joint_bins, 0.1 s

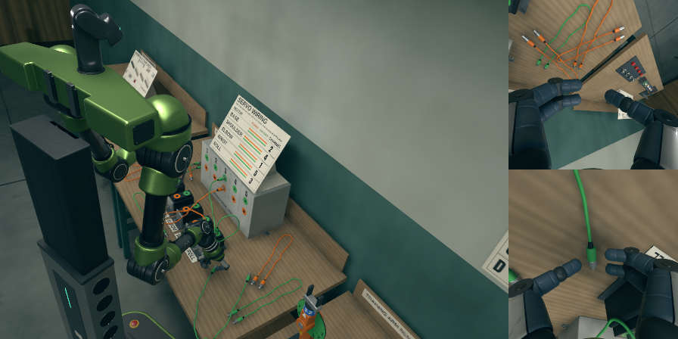R joints -13 -22 96 -40 -71 -77, 330 -224 27, 10 7 -99, -27 96 4, 30, tips 0 -24 130, 12 23 131, -12 23 131. L joints 6 13 104 -62 -97 -87, 572 421 344, 33 41 -85, -37 88 29, 30, tips 0 24 129, 12 -23 131, -12 -23 131. Torso joints 824. Base. Camera -517 -889 1359, 69 43 -59, 59 -80 11

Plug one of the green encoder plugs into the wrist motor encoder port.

128 129 124 127 130 130 51 128 127 129 128 130 128 128 130 128 128 128 128 128 128 128 61 128 128 128 128 128 128 128 128 128 128 128 128 128
